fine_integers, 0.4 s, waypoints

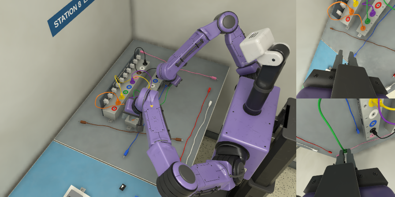R 427 -202 139, -5 -56 -83, 94 -30 14, 11. L 514 160 230, 50 -8 -86, -83 -34 -45, 21. Base. Camera 149 740 1149, 27 -59 -76, -91 -42 0
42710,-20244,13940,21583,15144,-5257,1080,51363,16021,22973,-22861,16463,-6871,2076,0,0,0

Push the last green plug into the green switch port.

51111,-15655,22360,25819,13464,-185,0,51393,16016,22983,-22859,16461,-6870,2076,-6,1,1
